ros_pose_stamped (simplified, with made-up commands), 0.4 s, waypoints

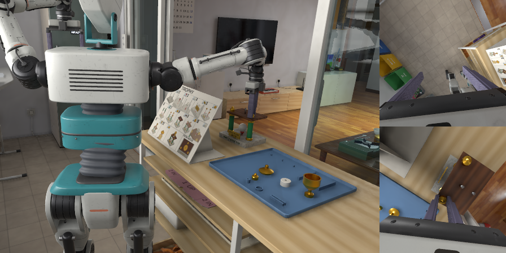R 327 -654 156, 0 0 -100, 79 -61 0, 25. L 476 224 382, 0 0 -100, 0 -100 0, 128. Base. Camera -1092 -178 567, 94 -12 -32, -11 -99 5
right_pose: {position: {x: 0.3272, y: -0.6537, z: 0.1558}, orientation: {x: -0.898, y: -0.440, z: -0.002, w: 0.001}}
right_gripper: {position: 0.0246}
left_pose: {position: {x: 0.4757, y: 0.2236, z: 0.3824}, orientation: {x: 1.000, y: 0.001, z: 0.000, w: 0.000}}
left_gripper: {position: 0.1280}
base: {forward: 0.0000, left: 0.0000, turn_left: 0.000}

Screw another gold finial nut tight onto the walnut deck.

right_pose: {position: {x: 0.3268, y: -0.6533, z: 0.1538}, orientation: {x: -1.000, y: -0.012, z: 0.000, w: 0.003}}
right_gripper: {position: 0.0172}
left_pose: {position: {x: 0.4759, y: 0.2234, z: 0.3824}, orientation: {x: 1.000, y: 0.001, z: 0.000, w: 0.000}}
